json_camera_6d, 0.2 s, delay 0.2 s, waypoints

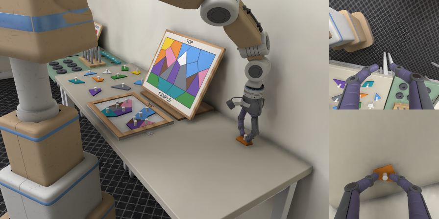R 273 87 954, -2 89 45, -24 -45 86, 23, tips 0 -20 146, 0 20 146. L -655 -258 1268, -2 89 45, -74 -32 59, 25, tips 0 21 146, 0 -21 146. Base. Camera 528, 2 -89 -45
{"right": {"position": [0.273, 0.087, 0.954], "rotation": [-0.972, 0.086, -0.221, -0.236, -0.446, 0.864], "gripper": 0.023, "thumb": [0.000, -0.020, 0.146], "index": [0.000, 0.020, 0.146]}, "left": {"position": [-0.655, -0.258, 1.268], "rotation": [-0.668, 0.320, -0.672, -0.744, -0.317, 0.588], "gripper": 0.025, "thumb": [0.000, 0.021, 0.146], "index": [0.000, -0.021, 0.146]}, "base": [0.000, 0.000, 0.000]}

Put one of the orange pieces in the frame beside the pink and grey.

{"right": {"position": [0.274, 0.086, 0.957], "rotation": [-0.972, 0.088, -0.218, -0.234, -0.445, 0.864], "gripper": 0.024, "thumb": [0.000, -0.021, 0.146], "index": [0.000, 0.019, 0.146]}, "left": {"position": [-0.655, -0.258, 1.268], "rotation": [-0.671, 0.318, -0.670, -0.741, -0.318, 0.591], "gripper": 0.025, "thumb": [0.000, 0.021, 0.146], "index": [0.000, -0.021, 0.147]}, "base": [0.000, -0.001, 0.000]}
